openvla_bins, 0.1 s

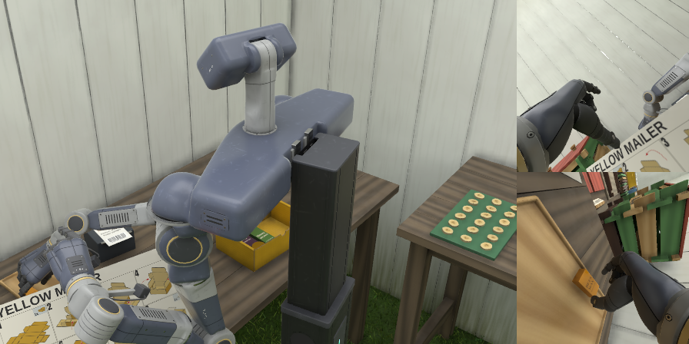R -608 313 1554, -43 62 66, -56 39 -73, 33, tips 15 14 124, 15 80 125, 6 43 74, -10 40 66, -21 40 60. L -402 180 1202, -54 14 83, 18 98 -5, 72, tips 15 12 123, 15 -106 123, 6 -44 75, -10 -40 66, -21 -39 60. Base. Camera 1904, 0 -87 -50

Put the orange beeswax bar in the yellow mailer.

128 134 131 128 128 128 89 128 128 128 128 128 128 128 128 128 128 128 128 128 128 128 128 128 128 128 128 128 192 128 128 128 128 128 128 128 128 128 128 128 128 128 128 128 128 128 128
